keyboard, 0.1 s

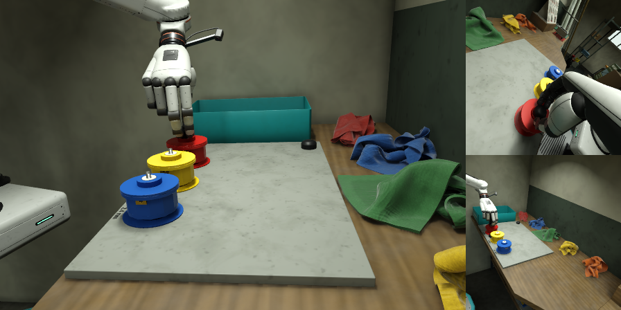R -122 192 838, 1 100 0, -1 0 -100, 32, tips 21 38 177, 34 91 178, 9 92 178, -14 57 87, -30 57 78. Base. Camera 1095, -2 30 95, 100 5 0

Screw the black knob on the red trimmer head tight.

> f1 e11 x15 ring 0 0 -1 little -1 0 -1
